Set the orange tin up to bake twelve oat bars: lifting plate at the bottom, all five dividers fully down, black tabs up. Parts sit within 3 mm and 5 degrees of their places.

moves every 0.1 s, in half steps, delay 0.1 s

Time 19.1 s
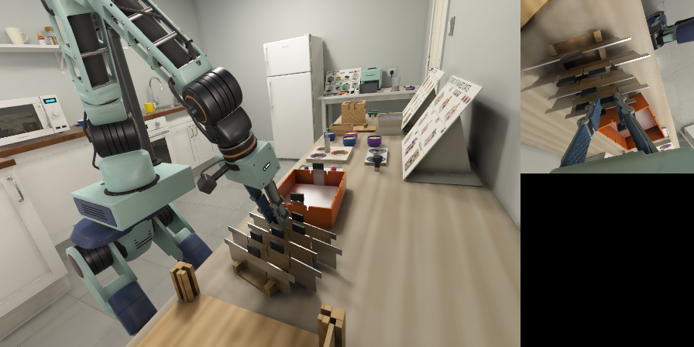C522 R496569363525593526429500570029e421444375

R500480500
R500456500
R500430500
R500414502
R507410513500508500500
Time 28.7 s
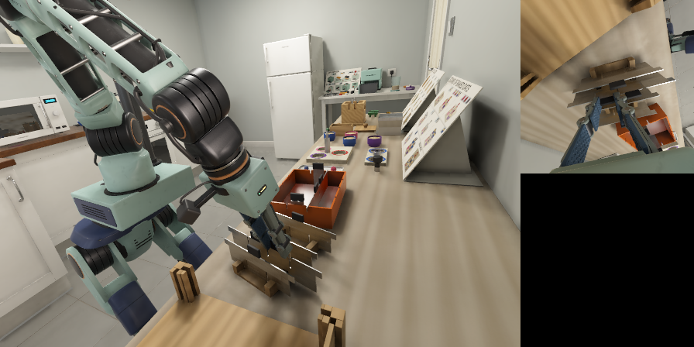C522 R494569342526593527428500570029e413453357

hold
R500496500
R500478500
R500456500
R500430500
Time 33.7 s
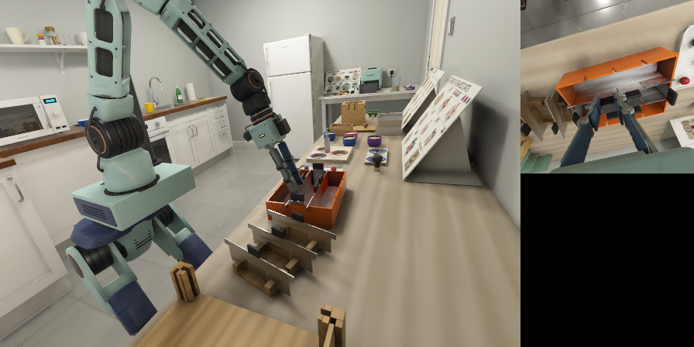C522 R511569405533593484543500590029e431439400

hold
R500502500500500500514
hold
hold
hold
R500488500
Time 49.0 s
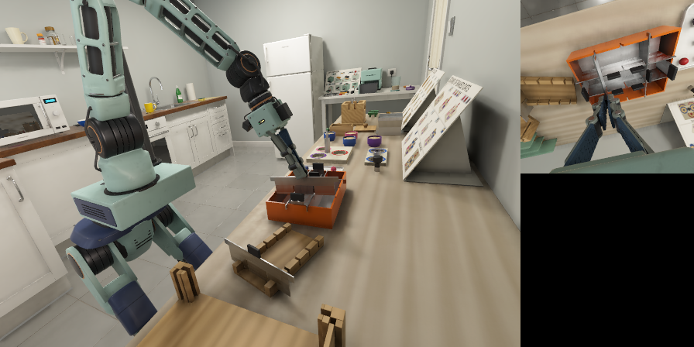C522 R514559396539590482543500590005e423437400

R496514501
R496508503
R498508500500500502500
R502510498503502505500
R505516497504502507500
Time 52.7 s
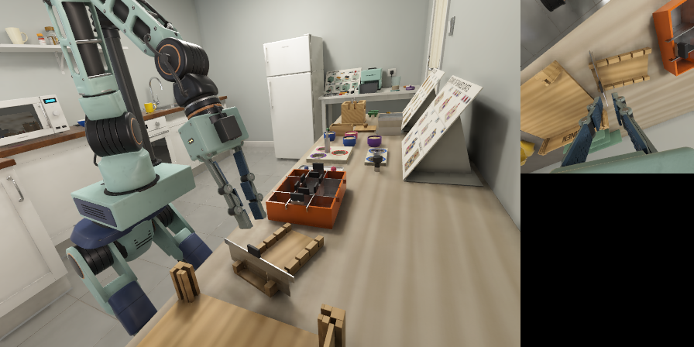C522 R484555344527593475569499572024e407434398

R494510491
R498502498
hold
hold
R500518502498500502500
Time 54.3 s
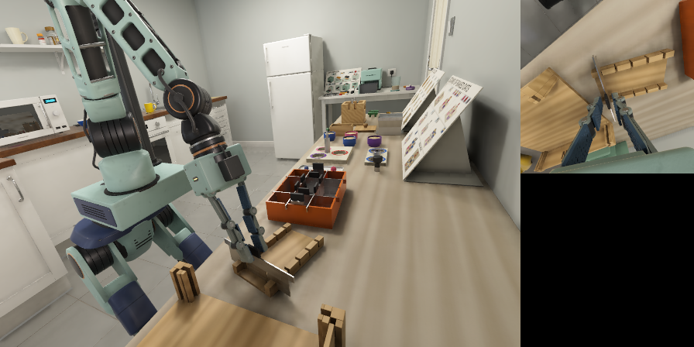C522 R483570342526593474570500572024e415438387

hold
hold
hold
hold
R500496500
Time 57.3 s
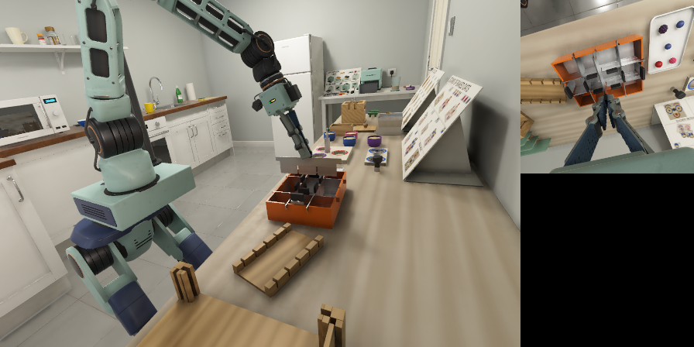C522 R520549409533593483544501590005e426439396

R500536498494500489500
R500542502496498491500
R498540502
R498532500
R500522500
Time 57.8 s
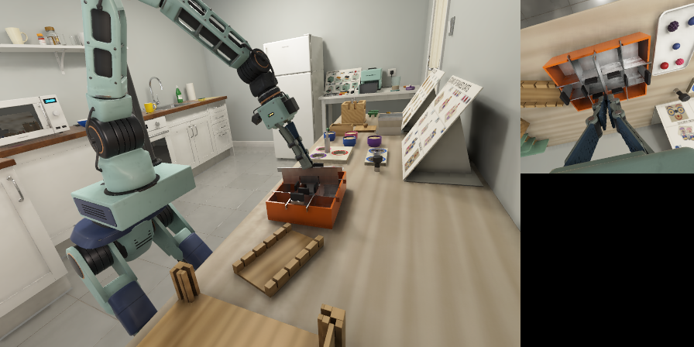C522 R520558409538590481543501590005e429439398

R498514500
R495510503
R496508501500500502500
R502508498503500505500
R505516497504500509500
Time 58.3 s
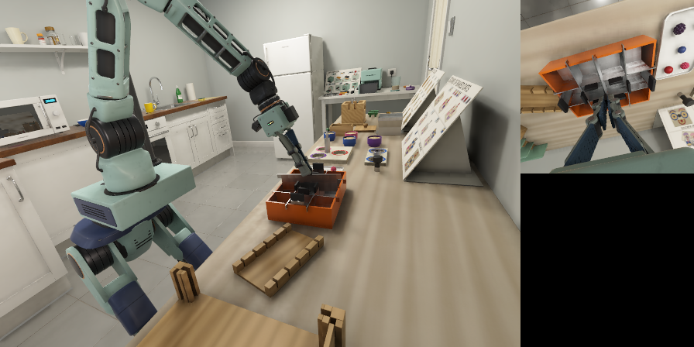C522 R520562409538590481543501590005e432440398

R505522497504500507500
R506526499503500504500
R502526500
R500522500
R500516500
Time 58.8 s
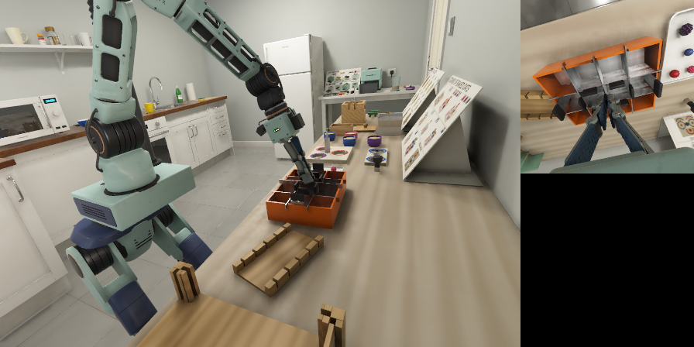C522 R521568408533593484543500590005e438444394

R500510500
hold
hold
R500502500500500500518
hold
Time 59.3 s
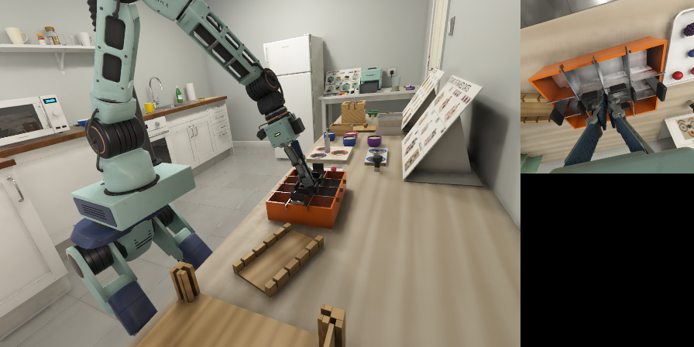C522 R521570409533593484543500590005e439445394

hold
hold
hold
hold
R500496500
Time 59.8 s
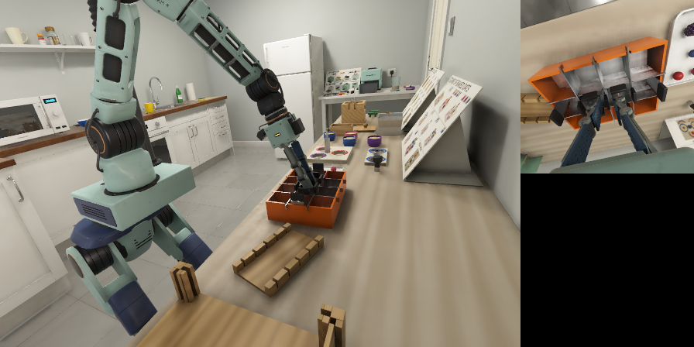C522 R521570409533593484543500590024e439445394

R500476500
R498454500500500500540e471486498
R487432505500500500540e450476504
R474418513500500500540
R456420523500500502540
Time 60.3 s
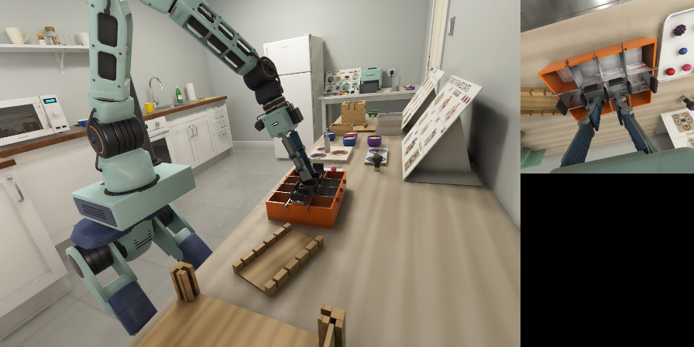C522 R520561409534593484543500590032e433441394

R444432527500500502540
R450450524500500502540
R465466519498500500528
R484486509
R495496503500500502500
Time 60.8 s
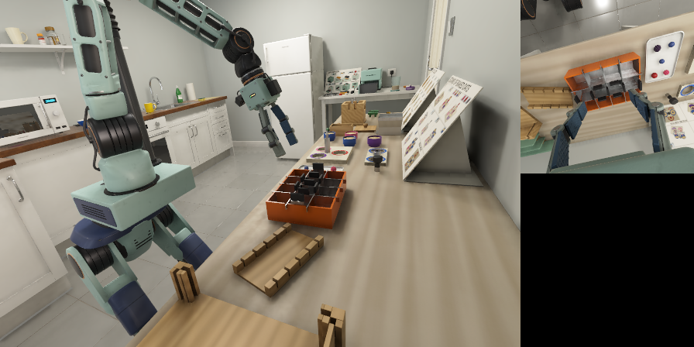C522 R508544415534593483543501590100e412434408

hold
hold
hold
hold
hold
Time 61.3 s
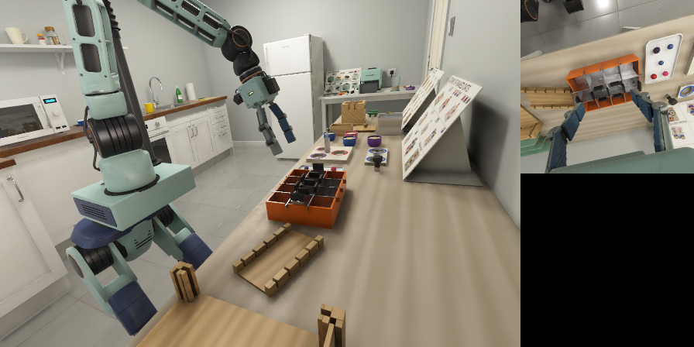C522 R508544415533593483543501590100e411433408

hold
hold
hold
hold
hold
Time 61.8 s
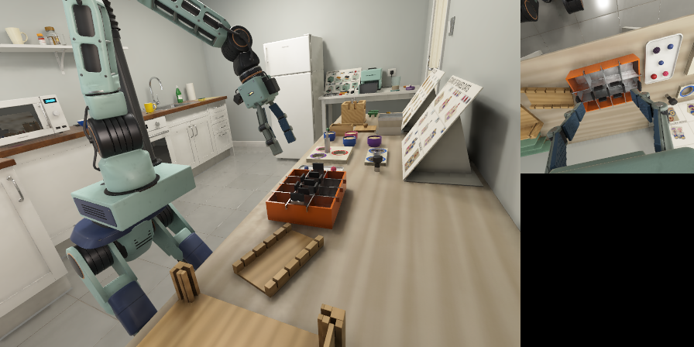C522 R508544415533593483543501590100e412433408

done
